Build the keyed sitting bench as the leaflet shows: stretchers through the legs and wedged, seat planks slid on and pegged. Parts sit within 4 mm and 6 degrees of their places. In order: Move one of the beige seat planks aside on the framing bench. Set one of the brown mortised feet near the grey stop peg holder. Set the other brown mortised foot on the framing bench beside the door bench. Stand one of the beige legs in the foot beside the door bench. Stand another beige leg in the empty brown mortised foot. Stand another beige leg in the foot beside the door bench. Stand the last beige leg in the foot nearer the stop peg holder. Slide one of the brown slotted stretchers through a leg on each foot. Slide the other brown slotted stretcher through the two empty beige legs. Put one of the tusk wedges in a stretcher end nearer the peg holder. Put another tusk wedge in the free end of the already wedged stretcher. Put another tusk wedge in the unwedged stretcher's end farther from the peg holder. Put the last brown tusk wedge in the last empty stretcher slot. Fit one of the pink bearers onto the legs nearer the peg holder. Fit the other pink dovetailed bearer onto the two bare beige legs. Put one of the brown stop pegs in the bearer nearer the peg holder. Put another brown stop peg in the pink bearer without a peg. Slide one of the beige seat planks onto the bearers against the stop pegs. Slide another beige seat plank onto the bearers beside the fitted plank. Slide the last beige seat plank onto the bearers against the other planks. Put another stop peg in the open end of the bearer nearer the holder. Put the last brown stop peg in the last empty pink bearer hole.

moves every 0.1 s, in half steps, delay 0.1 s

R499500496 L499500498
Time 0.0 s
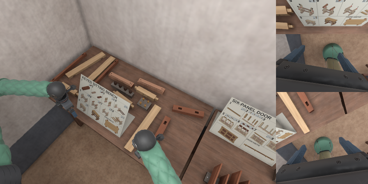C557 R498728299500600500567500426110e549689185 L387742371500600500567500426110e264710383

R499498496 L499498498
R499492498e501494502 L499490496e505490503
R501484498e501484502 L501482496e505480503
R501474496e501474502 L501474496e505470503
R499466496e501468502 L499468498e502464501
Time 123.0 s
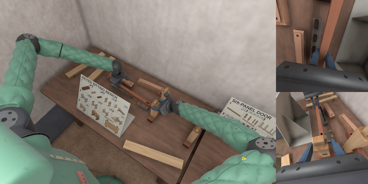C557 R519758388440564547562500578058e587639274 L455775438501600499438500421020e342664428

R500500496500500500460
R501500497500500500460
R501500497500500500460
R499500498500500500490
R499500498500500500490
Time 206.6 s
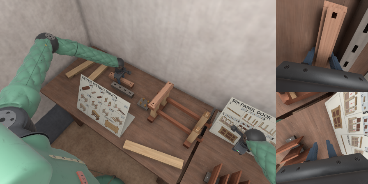C557 R630755316510599510570486570029e602641201 L455801470500600500446500416044e365666432

L501458497
L507434493500498500500
L514420484500494500500e490462504
L529410475500490500500e499458506
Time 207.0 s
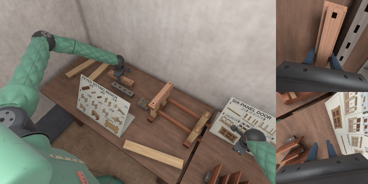C557 R630755316510599510570486570029e602641201 L457789469500600500448500415044e361660432

L540410463500488500500e502462503
L550410455500486500500e507466503
L551408454500484500500e515462505
L550414455498484501500e519470504
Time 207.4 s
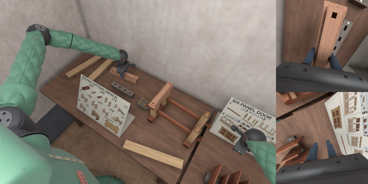C557 R630755316510599510570486570029e602641201 L466770460500600501457501410044e360651433

L550408455500484500500e519468504
L548408456500486500500e522466505
L549412453500486500500e524472504
L551412454500484500500e528468504
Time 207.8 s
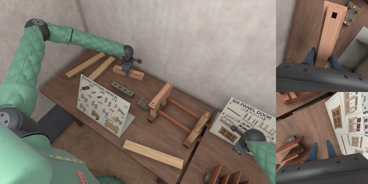C557 R630755316510599510570486570029e602641201 L476751451500600501467501406044e363644433

L556416451500482500500e538468504
L560426446498480501500e550472504
L568434439497480499500e557474504
L571448437500478500500e566476504
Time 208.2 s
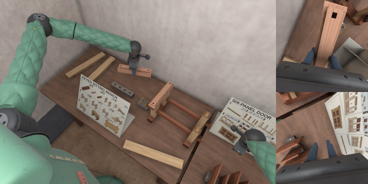C557 R630755316510599510570486570029e601642200 L489736440500600500481500402044e371637434

L579460430500476500500e578482503
L580478429500476500500e588490501
L580488429500474500500e592496499
L581494426500474500500e592502497
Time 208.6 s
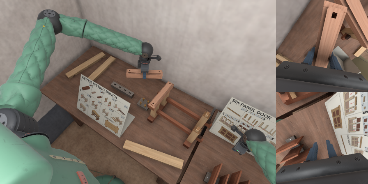C557 R630755316510599510570486570029e602641201 L506730425499600500499500400044e387634434

L581498426499474498500e595502493
L580500429499476498500e597502489
L581500426500474500500e599502485
L583498425502474499500e603502480
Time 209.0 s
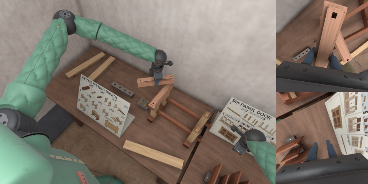C557 R630755316510599510570486570029e602641201 L524730409499600500519500402044e407634432

L582500427502474499500e601506477
L580498429499476498500e599506473
L581500426499474498500e597506470
L579502427499474498500e595510467
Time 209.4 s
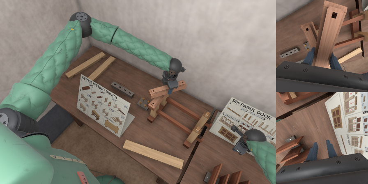C557 R630755316510599510570486570029e601641200 L542730394500600500537500407044e427634426

L581506426500474500500e599518462
L580508429502476499500e597518458
L579512427502474499500e598518453
L578516428499474498500e596522450
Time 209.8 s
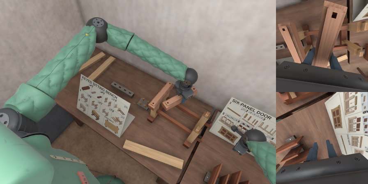C557 R631755316510599510570486570029e602641200 L559732378499600501554501416044e447636418

L579520430499474498500e595528445
L579522430501476497500e589526442
L577524431502476499500e588532438
L570522435500478500500e582534439
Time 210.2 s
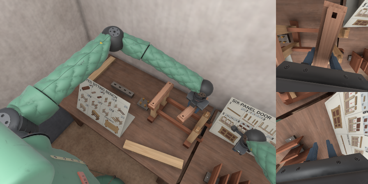C557 R630755315510599510570486570029e601642200 L577737363499600501569501427044e465641406

Re501498513 L560516446499480498500e568528446
L543516459501486497500e551522457
L527514471502490499500e536518468
L518500484499494498500
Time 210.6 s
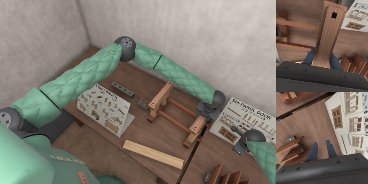C557 R631755316510599510570486570029e601641201 L587740353500600501577501436044e476644396

L508502490499496498500
L503500498
hold
hold
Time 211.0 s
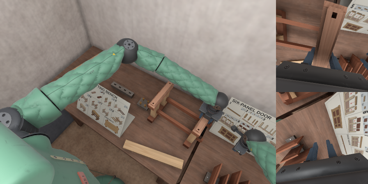C557 R630755315510599510570486570029e601641200 L589741352500600500578500437044e477645395

hold
hold
hold
L494498501
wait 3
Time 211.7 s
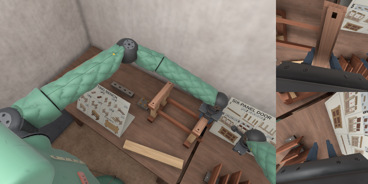C557 R630755316510599510570486570029e601641200 L589741352500600500578500437044e477645395

L496504500
L494510501
L495514503501500502500
L497514502
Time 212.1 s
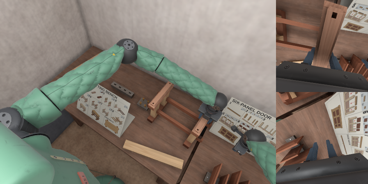C557 R630755316510599510570486570029e601641200 L588743353500600501578501437044e477646395

L497516499
L494518499
L496522500
L497522499
